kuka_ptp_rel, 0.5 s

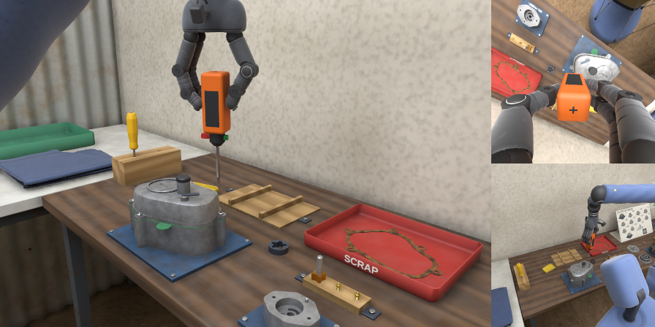R joints 159 41 -128 118 -80 47 46, 576 -268 1122, 2 0 -100, -32 95 0, 36, tips 0 -29 176, 15 29 178, -15 29 178. Torso joints 458. Camera 17 -756 1238, 76 57 -31, 60 -80 0

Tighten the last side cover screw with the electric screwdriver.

PTP_REL {A1 -4.11, A2 -8.61, A3 5.63, A4 -4.82, A5 2.71, A6 3.06, A7 8.34}
GRIP(20.8)
